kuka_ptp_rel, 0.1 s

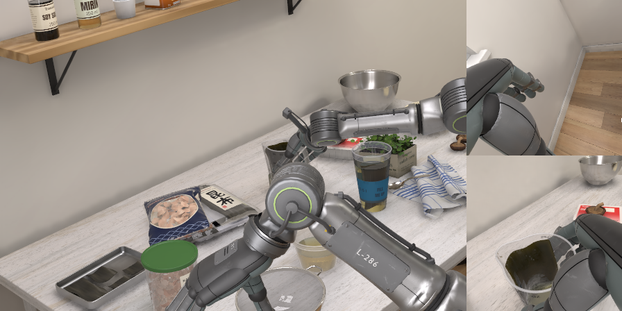R joints 12 35 73 -18 -66 131, 619 -729 94, 62 -25 -75, -35 -94 3, 78, tips 19 7 148, 26 102 149, 4 104 150, -15 99 144, -33 99 130. L joints 34 14 98 10 -94 11, 729 265 267, 0 0 -100, -100 0 0, 114, tips 18 13 147, 25 -124 148, 5 -124 149, -15 -125 145, -33 -123 122. Torso joints 865. Camera 636 1194 935, 6 -92 -39, -99 -2 -10

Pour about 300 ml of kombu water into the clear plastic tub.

R: GRIP(78.8)
